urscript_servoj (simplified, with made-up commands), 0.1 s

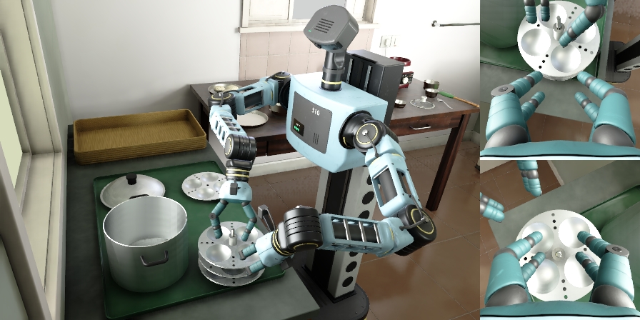R joints 85 -7 -86 73 -110 61 -65, 494 223 126, 31 47 -83, 84 -54 0, 50, tips 19 -33 131, 19 33 131, -19 33 131, -19 -33 131. L joints 37 61 -18 89 -80 100 -159, 477 334 130, 4 -58 -82, -100 -7 1, 50, tips 19 33 131, 19 -33 131, -19 -33 132, -19 33 131. Torso joints 588. Base. Camera 848 902 767, -41 -77 -49, -89 45 4
right: servoj([1.4881, -0.1162, -1.4972, 1.2710, -1.9224, 1.0709, -1.1320])
right: rq_move(141)
right: set_thumb([0.019, -0.033, 0.131])
right: set_index([0.019, 0.033, 0.131])
right: set_middle([-0.019, 0.033, 0.131])
right: set_ring([-0.019, -0.033, 0.131])
left: servoj([0.6407, 1.0686, -0.3168, 1.5463, -1.3957, 1.7392, -2.7731])
left: rq_move(140)
left: set_thumb([0.019, 0.033, 0.131])
left: set_index([0.019, -0.033, 0.131])
left: set_middle([-0.019, -0.033, 0.132])
left: set_ring([-0.019, 0.033, 0.131])
set_torso([0.588])
set_base([0.000, 0.000, 0.0000])

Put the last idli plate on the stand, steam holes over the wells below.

right: servoj([1.5117, 0.0425, -1.4746, 1.4808, -1.9105, 1.1151, -1.0870])
right: set_index([0.019, 0.033, 0.132])
left: servoj([0.4967, 1.1279, -0.2502, 1.7611, -1.3473, 1.6492, -2.6519])
left: set_thumb([0.019, 0.033, 0.130])
left: set_index([0.019, -0.034, 0.131])
set_base([0.000, 0.000, -0.0002])
